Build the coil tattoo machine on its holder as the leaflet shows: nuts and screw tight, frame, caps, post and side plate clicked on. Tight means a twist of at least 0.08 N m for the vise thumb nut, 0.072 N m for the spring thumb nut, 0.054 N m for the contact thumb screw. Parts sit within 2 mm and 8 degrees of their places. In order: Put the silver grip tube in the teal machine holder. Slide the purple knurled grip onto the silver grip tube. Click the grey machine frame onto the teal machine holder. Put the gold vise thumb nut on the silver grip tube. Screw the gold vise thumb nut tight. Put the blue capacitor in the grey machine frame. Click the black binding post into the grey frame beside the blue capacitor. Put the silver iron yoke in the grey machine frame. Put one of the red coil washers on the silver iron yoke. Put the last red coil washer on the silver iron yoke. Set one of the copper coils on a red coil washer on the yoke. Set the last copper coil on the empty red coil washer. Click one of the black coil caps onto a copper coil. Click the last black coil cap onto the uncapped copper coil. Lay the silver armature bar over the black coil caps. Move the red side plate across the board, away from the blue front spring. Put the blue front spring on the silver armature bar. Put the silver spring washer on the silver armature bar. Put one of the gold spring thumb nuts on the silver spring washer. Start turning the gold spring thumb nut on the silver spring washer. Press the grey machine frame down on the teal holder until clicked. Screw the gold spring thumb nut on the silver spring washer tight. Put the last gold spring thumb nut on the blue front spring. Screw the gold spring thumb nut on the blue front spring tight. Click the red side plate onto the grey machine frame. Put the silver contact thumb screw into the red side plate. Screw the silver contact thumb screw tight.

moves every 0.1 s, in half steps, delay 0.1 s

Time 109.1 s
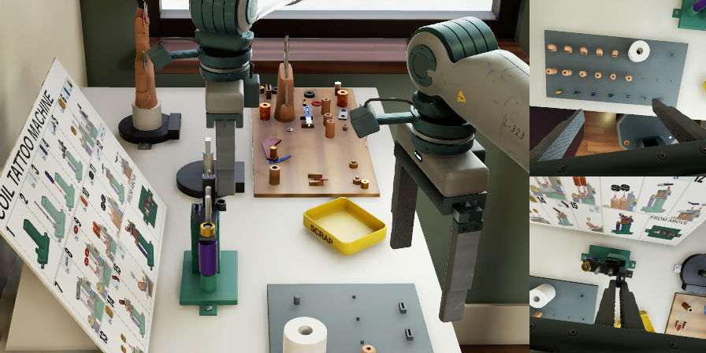C530 R489659514500600500498500600008e527600590 L547651451500600500475500597128e598597384

R501500503
R501502503
R500506504
R502508505
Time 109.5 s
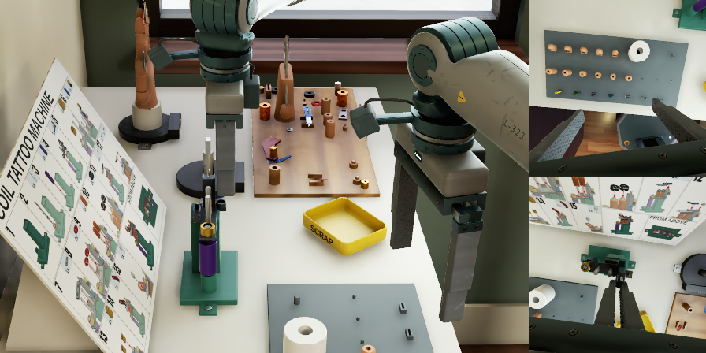C530 R489660514500600500498499600008e527601590 L547651451500600500475500597128e598597384

R502510505
R503508504
R502506501
R502506501
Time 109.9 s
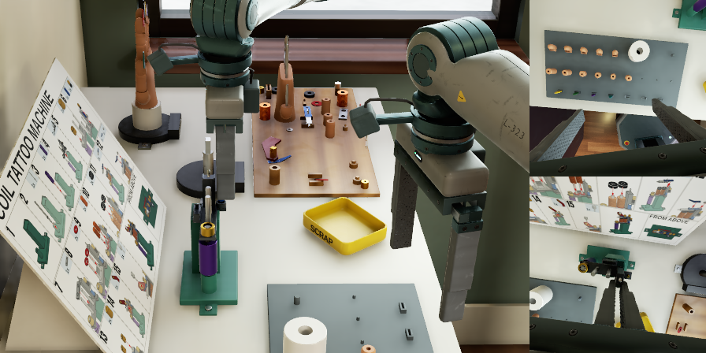C530 R489662514500600501498499600008e527602590 L547651451500600500475500597128e598597384

R502506501
R502506501
R502506501
R502506501
